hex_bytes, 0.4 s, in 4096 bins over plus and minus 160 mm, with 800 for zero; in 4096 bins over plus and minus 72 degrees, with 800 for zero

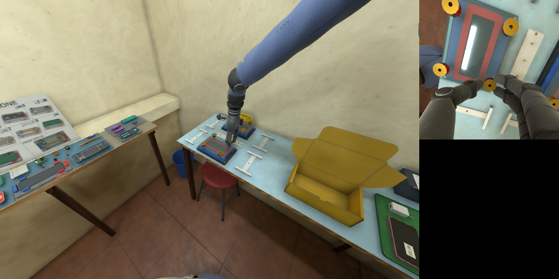R 117 514 595, 0 100 0, 39 0 92, 19, tips 0 -23 176, 15 18 178, -15 20 178. Base. Camera 580, 0 64 76, 100 0 0

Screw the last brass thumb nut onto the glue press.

81180D806807802C47FAD80081F7F08007E47F78007E17F2800800800
